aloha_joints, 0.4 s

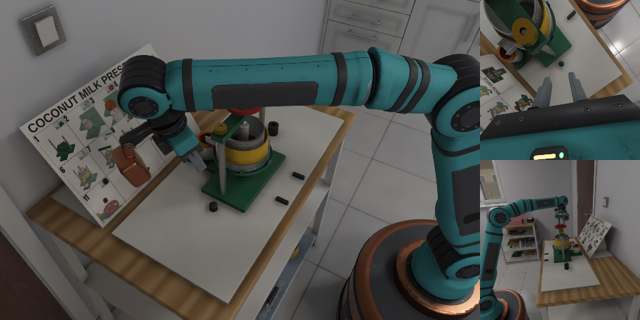R joints -43 19 72 -9 106 -29, 615 468 213, -10 -31 -95, -94 33 -1, 33. Camera 183 838 792, 44 -53 -72, -77 -64 0
[-0.749, 0.330, 1.249, -0.164, 1.849, -0.505, 0.30]

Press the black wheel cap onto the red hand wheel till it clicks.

[-0.757, 0.355, 1.429, -0.191, 1.703, -0.488, 0.30]
